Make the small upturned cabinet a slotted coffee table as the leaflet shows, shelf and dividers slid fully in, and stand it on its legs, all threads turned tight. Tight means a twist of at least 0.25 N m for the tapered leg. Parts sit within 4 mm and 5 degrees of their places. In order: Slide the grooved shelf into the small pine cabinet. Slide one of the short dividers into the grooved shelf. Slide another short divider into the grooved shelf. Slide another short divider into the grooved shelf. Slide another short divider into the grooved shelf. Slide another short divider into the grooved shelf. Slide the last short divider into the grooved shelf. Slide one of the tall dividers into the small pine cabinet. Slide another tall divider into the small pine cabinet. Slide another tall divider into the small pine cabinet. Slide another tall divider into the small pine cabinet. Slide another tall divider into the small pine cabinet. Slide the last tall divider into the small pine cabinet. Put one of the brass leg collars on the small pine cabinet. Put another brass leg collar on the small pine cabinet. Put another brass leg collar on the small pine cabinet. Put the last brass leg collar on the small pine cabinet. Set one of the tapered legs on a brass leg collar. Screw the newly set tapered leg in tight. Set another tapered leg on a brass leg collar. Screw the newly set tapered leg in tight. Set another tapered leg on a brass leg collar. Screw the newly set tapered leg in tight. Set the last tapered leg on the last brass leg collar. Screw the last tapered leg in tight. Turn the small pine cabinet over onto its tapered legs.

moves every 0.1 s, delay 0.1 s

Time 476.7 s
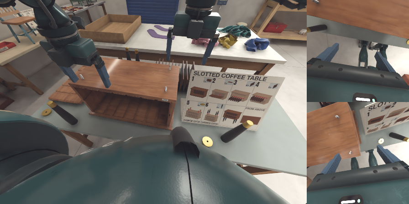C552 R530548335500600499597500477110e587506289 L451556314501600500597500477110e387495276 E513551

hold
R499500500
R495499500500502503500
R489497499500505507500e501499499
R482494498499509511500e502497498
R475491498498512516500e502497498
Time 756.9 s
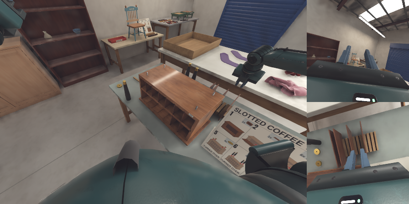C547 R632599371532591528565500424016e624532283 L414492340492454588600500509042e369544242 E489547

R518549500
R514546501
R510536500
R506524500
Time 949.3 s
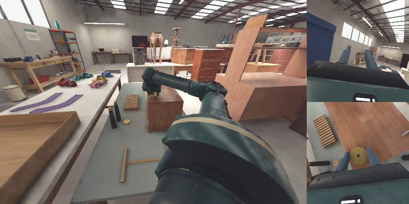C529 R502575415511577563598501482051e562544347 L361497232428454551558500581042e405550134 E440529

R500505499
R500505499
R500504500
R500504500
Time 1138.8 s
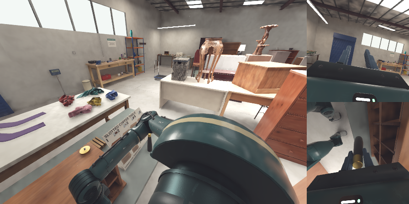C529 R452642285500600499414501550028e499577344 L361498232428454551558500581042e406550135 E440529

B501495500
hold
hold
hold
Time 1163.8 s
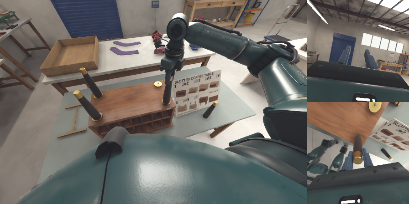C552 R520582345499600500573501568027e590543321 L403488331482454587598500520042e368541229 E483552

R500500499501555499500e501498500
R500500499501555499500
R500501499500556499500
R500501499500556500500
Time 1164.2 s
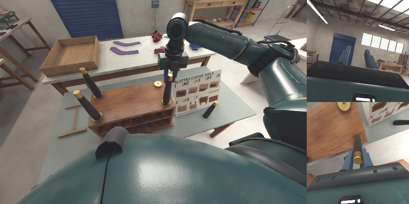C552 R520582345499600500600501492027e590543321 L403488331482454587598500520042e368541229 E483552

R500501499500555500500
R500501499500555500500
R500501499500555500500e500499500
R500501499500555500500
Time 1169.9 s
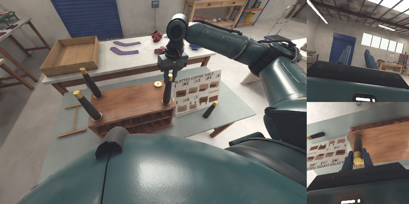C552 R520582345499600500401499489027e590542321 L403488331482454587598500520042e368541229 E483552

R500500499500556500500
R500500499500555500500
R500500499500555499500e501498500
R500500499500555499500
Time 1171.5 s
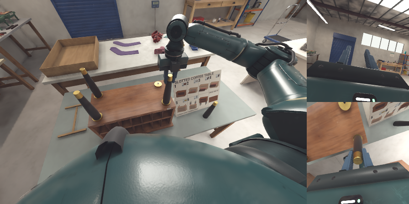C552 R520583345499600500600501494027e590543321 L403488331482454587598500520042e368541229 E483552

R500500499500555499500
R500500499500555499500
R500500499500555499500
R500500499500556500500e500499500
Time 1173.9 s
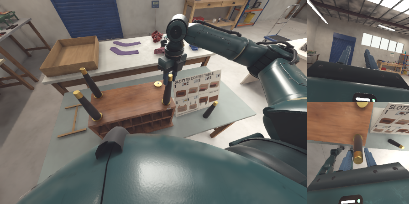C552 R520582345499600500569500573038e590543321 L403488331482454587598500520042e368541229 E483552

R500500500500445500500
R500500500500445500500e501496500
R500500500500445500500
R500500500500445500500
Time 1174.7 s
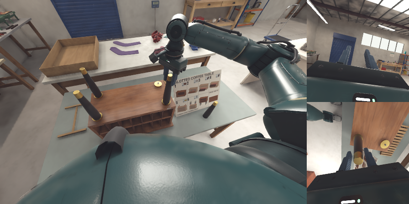C552 R520582345500600500422500562038e590542321 L403488331482454587598500520042e368541229 E483552

R500500500499445500500
R500500500500445500500
R500500500500445501500
R500500500500445501500
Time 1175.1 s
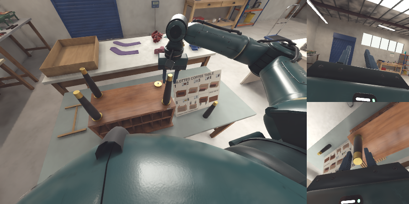C552 R520582345499600500401499485038e590541321 L403488331482454587598500520042e368541229 E483552

R500500500500445500500
R500500500500445500500
R500500500500448500500e500497500
R500500500500467500500
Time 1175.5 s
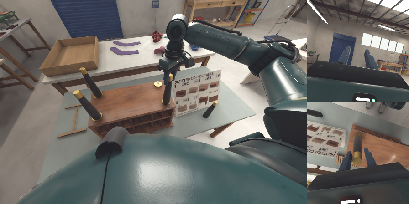C552 R520583345499600500443500418038e590541321 L403488331482454587598500520042e368541229 E483552

hold
hold
hold
R501500500500500500463
hold
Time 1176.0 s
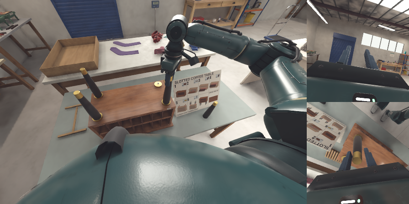C552 R520583345499600500452500412037e590541321 L403488331482454587598500520042e368541229 E483552

R500500500
hold
R499500500500513500500
R499500500500535500500
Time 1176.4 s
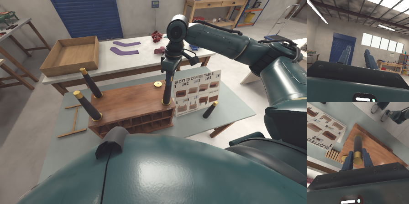C552 R520583345499600500450500413027e590541321 L403488331482454587598500520042e368541229 E483552

R499500500500550500500
R499500500500554500500
R500500500500555500500e500499500
R500500500500555500500
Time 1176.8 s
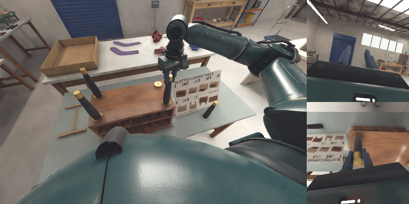C552 R520583345499600500405499468027e590542321 L403488331482454587598500520042e368541229 E483552

R500500500500555500500
R500500500500555500500
R500500500500556500500e500500500
R500500500500555500500
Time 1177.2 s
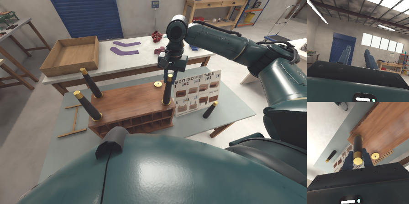C552 R520583345499600500413499548027e590543321 L403488331482454587598500520042e368541229 E483552

R500500500500555499500
R500500500500556499500
R501500500500556499500e501498500
R501500499500555500500
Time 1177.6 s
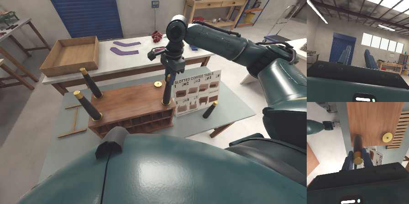C552 R520583345499600500477500597027e590543321 L403488331482454587598500520042e368541229 E483552

R501500499500555500500
R501500499500555499500
R501500499500555499500
R501500499500555499500
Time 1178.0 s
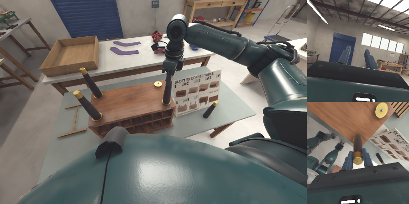C552 R520583345499600500556501583027e590543321 L403488331482454587598500520042e368541229 E483552

R501500499500555499500e501497500
R500500498500555499500
R500500498500555499500
R500500498500555499500
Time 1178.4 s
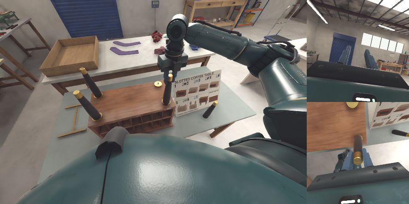C552 R520583345499600500599501515027e590543321 L403488331482454587598500520042e368541229 E483552

R500500498500555499500
R500500498500555499500
R500500498500555499500
R499500498500555500500e500500500
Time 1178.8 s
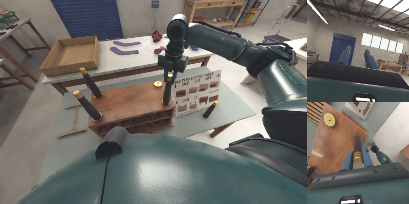C552 R521583345499600500578501437027e590544321 L403488331482454587598500520042e368541229 E483552

R499500499500556500500
R501500500500557500500
R501500500500480500500
hold
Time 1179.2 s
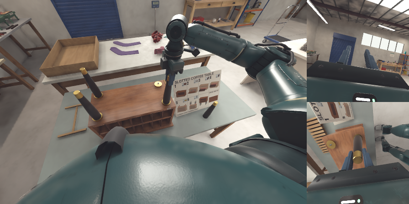C552 R520583345499600500518500402027e590544321 L403488331482454587598500520042e369541229 E483552

hold
hold
hold
R500501499500502500500
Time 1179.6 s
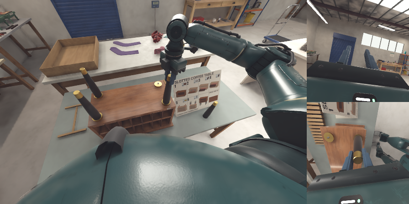C552 R520583345499600501553501415026e590544321 L403488331482454587598500520042e368541229 E483552

R499501499500506500500
R499501499500510500500
R500501499499511500500
R500501500499512500500
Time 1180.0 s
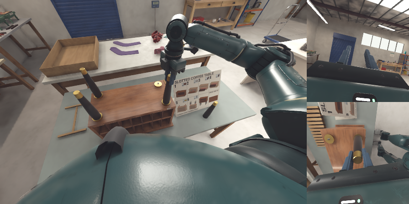C552 R520583345499600501545501411026e589544321 L403488331482454587598500520042e368541229 E483552

R500501500500513500500
R501501500500513500500
R501501500500513500500
R501501500500513500500
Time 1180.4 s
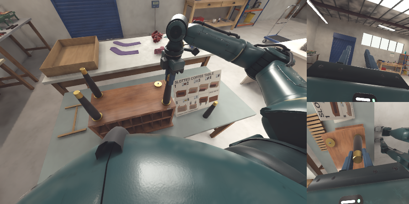C552 R520583345499600501531501405027e589545321 L403488331482454587598500520042e369541229 E483552

R501501500500512500500
hold
hold
hold
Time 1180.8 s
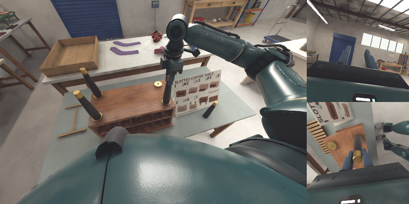C552 R520582345499600501523501403026e589545321 L403488331482454587598500520042e368541229 E483552

R500500500500500500500
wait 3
R501501500500481499526
R501501500500459499500
R500501500499449500500
R500500500499448500500
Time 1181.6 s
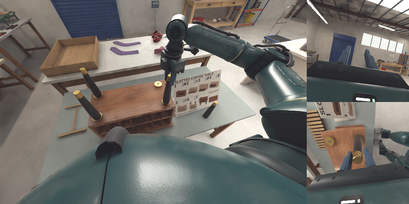C552 R520583345500600501558501419043e589545321 L403488331482454587598500520042e368541229 E483552

R500500500500448500500
R500500500500448500500e501496500
R500500500500448500500
R500500500500448500500 L500500500
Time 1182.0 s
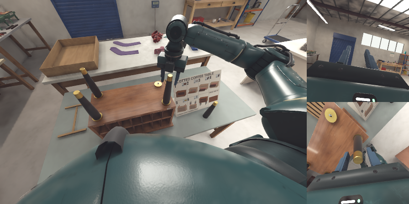C552 R520583345499600500599501483052e590544321 L403488331482454587598500520042e368541229 E483552

R500500500500448500500
R500500500500448500500
R500500500500448500500
R500500500500448500500e501496500
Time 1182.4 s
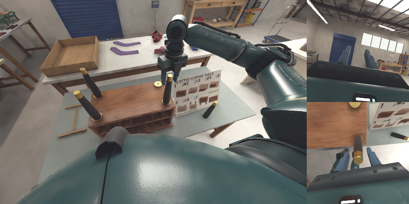C552 R520583345499600501582500558052e590544321 L403488331482454587598500520042e368541229 E483552

R500500500500448499500
R500500500500448499500
R500500500499448500500
R500500500499448500500
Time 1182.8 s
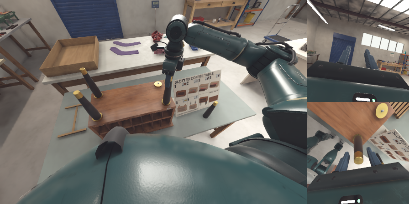C552 R520583345499600501518499598052e590543321 L403488331482454587598500520042e369541229 E483552

R500500500500448500500
R500500500500451500500e501496500
R500500500500469500500
R500500500500489500500
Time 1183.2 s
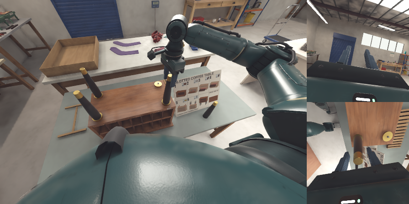C552 R520583345499600500448500585052e590542321 L403488331482454587598500520042e368541229 E483552

R500500500
hold
R502500501
R510498507
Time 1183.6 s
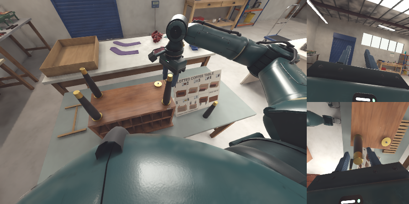C552 R520583345499600500444500583052e590542321 L403488331482454587598500520042e368541229 E483552

R521497513
R533501516
R541508516
R545518511500501500500
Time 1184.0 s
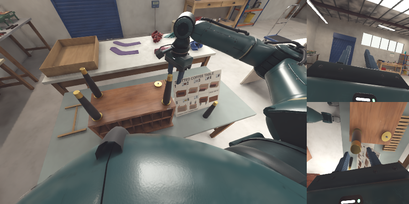C552 R531583350499600500445500583052e598542316 L403488331482454587598500520042e369541229 E483552

R545526506
R545530503500501500500
R545530503
R545529503500501500500
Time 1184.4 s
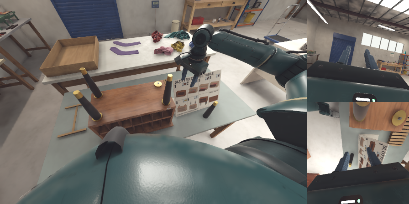C552 R551594353499600500446499584052e611544305 L403488331482454587598500520042e368541229 E483552

R546529503
R546530503500501500500
R545530503500502500500
R545529503
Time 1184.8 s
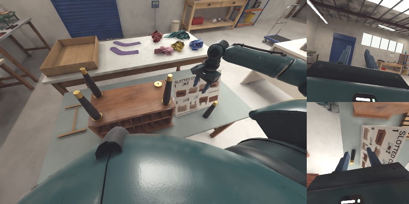C552 R571607354499600500447500585052e619544295 L403488331482454587598500520042e368541229 E483552

R545529503
R545529503500501499500
R545529503501502499500
R544528504
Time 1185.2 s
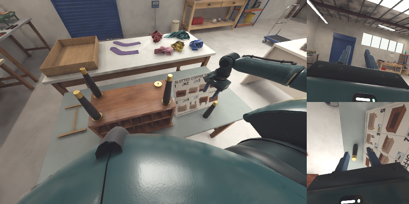C552 R591620356500600500449500586052e622544290 L403488331482454587598500520042e368541229 E483552

R540526503500501500500
R531520502
R520514501e499499502
R510507501
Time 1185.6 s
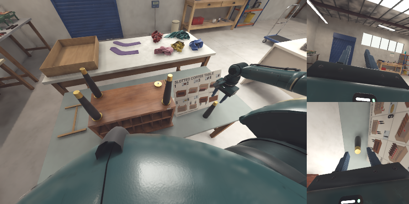C552 R607630357500600500450500586052e622545290 L403488331482454587598500520042e368541229 E483552

hold
hold
R500500500
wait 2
R501510501
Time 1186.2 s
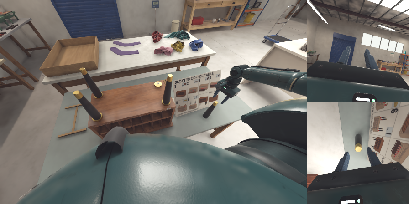C552 R608631357500600500450500586052e622545290 L403488331482454587598500520042e368541229 E483552

R502520502501500500500
R501527501
R500528500
R500526500
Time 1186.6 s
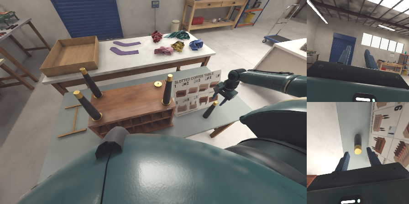C552 R609640357500600501450499586052e619550293 L403488331482454587598500520042e368541229 E483552

R500522500
R500516500
R499511500
R500506500
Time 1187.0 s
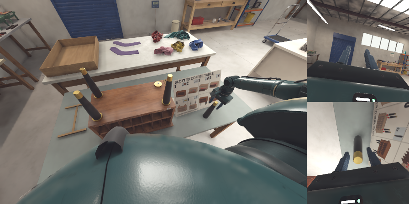C552 R609649358500600501450499586052e617553295 L403488331482454587598500520042e368541229 E483552

hold
hold
R500500500500500500460
R500500500500500500460
